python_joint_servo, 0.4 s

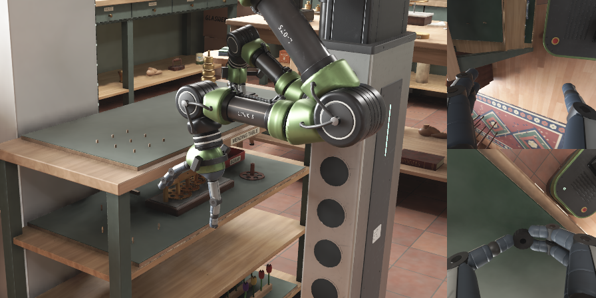R joints 16 -9 126 -19 -81 -153, 420 -353 40, 0 0 -100, -70 72 0, 20, tips 0 -18 129, 12 18 131, -12 18 131. L joints -3 -51 143 0 -108 0, 175 216 -8, 39 -2 -92, -92 5 -39, 126, tips 0 75 145, 12 -74 147, -12 -74 147. Torso joints 577. Base. Camera -633 1328 565, 52 -80 -31, -83 -55 3
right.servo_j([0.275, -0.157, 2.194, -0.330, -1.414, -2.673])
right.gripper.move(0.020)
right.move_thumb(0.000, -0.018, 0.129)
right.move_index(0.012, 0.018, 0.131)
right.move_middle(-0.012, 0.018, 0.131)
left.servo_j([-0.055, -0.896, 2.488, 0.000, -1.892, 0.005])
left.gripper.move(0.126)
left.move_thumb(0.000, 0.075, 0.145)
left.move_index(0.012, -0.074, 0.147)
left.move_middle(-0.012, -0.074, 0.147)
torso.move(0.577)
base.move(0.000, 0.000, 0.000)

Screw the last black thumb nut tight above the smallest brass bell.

right.servo_j([0.370, 0.156, 2.072, -0.275, -1.577, -2.811])
right.gripper.move(0.005)
right.move_thumb(0.000, -0.014, 0.127)
right.move_index(0.012, 0.015, 0.129)
right.move_middle(-0.012, 0.014, 0.129)
